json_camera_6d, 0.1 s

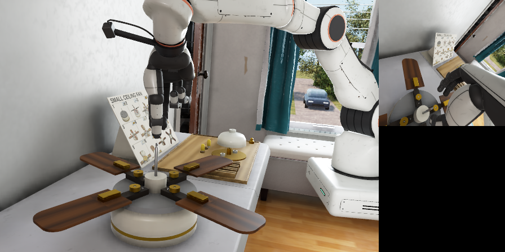R -74 -3 783, -6 97 23, -5 -23 97, 62, tips 21 25 177, 34 108 178, 9 108 178, -14 57 94, -30 55 85. Base. Camera 432, 5 -97 -23
{"arm": {"position": [-0.074, -0.003, 0.783], "rotation": [-0.997, -0.042, -0.062, -0.050, -0.229, 0.972], "gripper": 0.062, "thumb": [0.021, 0.025, 0.177], "index": [0.034, 0.108, 0.178], "middle": [0.009, 0.108, 0.178], "ring": [-0.014, 0.057, 0.094], "little": [-0.030, 0.055, 0.085]}, "base": [0.000, 0.000, 0.000]}

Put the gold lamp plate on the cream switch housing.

{"arm": {"position": [-0.062, -0.018, 0.810], "rotation": [-0.996, -0.070, 0.055, 0.069, -0.207, 0.976], "gripper": 0.062, "thumb": [0.021, 0.025, 0.177], "index": [0.034, 0.108, 0.178], "middle": [0.009, 0.108, 0.178], "ring": [-0.014, 0.057, 0.094], "little": [-0.030, 0.055, 0.085]}, "base": [0.000, 0.000, 0.000]}
